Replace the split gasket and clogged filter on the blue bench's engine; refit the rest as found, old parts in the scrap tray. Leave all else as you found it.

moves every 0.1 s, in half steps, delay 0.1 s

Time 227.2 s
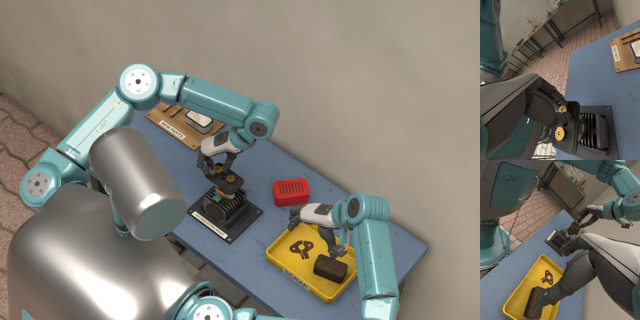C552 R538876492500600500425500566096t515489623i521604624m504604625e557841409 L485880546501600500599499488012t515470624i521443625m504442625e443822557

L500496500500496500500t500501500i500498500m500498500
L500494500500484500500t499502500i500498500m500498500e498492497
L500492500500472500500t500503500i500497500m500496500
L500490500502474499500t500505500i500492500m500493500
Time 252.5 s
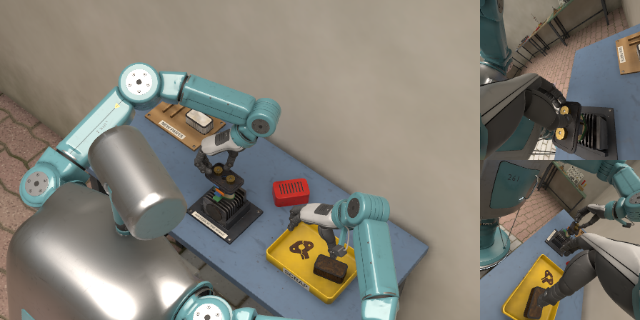C552 R538876492500600500425499566096t515489623i521604624m504604625e557841409 L485879546500600500600500499026t515474624i521433625m504433625e443821556

L497492499500406500500e482506520
L497494499500386500500e464500529
L499496498500384500500
L498498497500384500500e432510553
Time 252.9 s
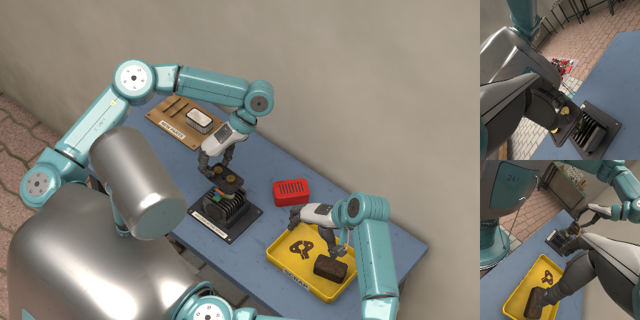C552 R538876492500600500425499566096t515489623i521604624m504604625e557842409 L484878546500600501580500560026t515474624i521433625m504433625e439822560

Re499498498 L498500497500384500500e416530564
L499504498499384498500e407542566
L502508499499384498500t500497500i500503500m500503500
L502512499499384498500t500495500i500505500m500505500
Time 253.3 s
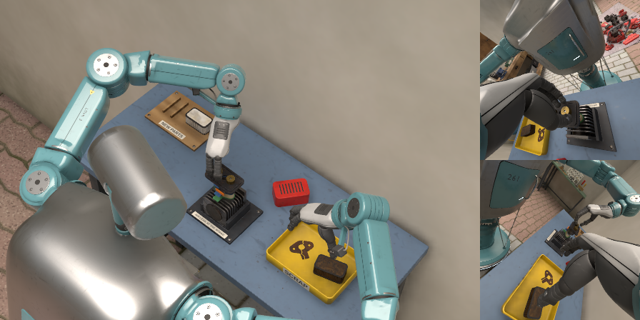C552 R538876492500600501425499566096t515489623i521604624m504604625e557842409 L484879545499600500497500600025t515474624i521433625m504433625e418828575

L501512497500392500500m500505500
L501508497499434498500t500496500i500505500m500505500e443480505
L502504499499480498500t500497500i500505500m500505500e483490500
L501504502500508500500t500501500i500505500m500499500
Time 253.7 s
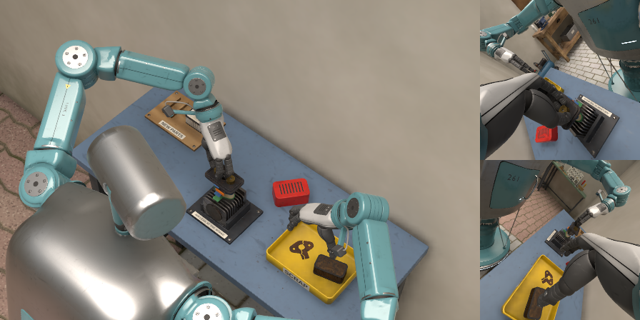C552 R538876492500600501425499566096t515489623i521604624m504604625e557842409 L484880545500600500449500586016t515470624i521440626m504439625e405825577

L501504502500526500500i500506500
L498504501503562501500t500492498i499504498m500502499
L497504502503594501500t501484495i499509496m500505498e583524487
L499504503500610500500t501478493i499513494m500508497
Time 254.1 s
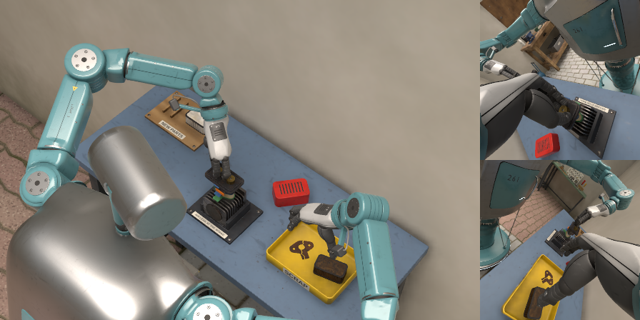C552 R538876492500600500425500566096t515489623i521604624m504604625e557842409 L484880545500600501487499599013t517468624i521441625m504439625e415829576

L499502503500614500500t500481493m500508497e600516466
L499502503501616502500t498482494i499513495
L501500502501616502500t496484494e588506452
L503500501500614500500t494485495m501508497
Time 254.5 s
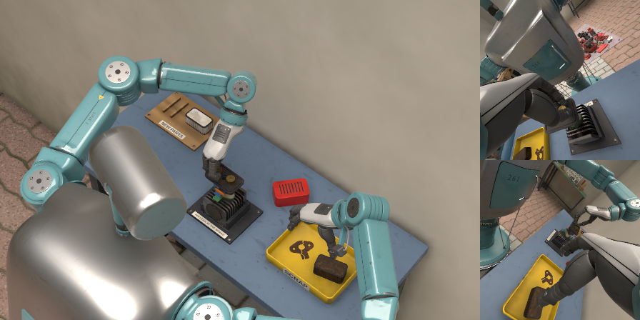C552 R538876492500600500425500566096t515489623i521604624m504604625e557842409 L484881546500600500563500577006t521463623i521444624m503440625e434832568

L504500499500612500500e556474450
L506500498500598500500t496487495m501507497e540454451
L507498496501584502500e525456459
L505498494500576500500t495489496i499508497m501508498e518466469
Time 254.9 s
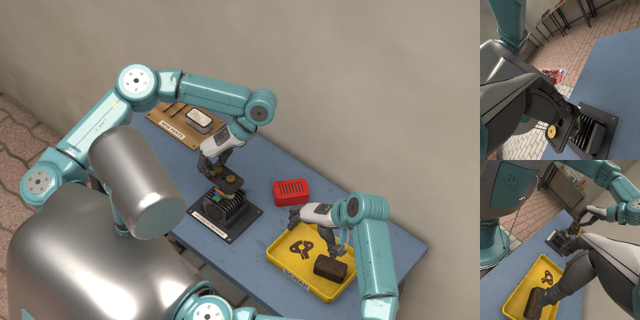C552 R538876492500600500425500566096t515489623i521604624m504604625e557842409 L484881547500600500598500518000t524458621i521447623m504441625e442826560

L505498494500570500500e510472476
L505498494500544500500
L504498492500518500500t493490496i500510496m500507497
Lt493490496m500507497
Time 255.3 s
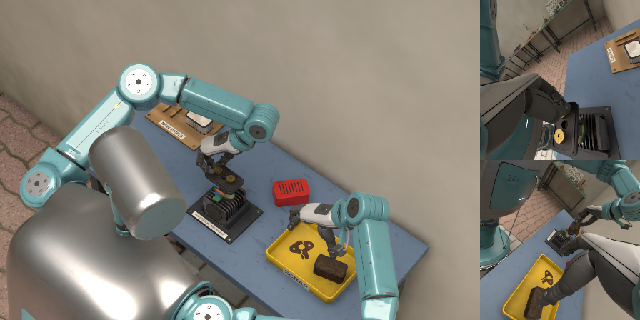C552 R538876492500600500425500566096t515489623i521604624m504604625e557842409 L484881547500600500599500486000t525456621i521446624m504442625e443822557

Li499511496
Lm500508497
hold
Lt493490496i500512496
L504500492
Lt493489496
Li498512495m501509497
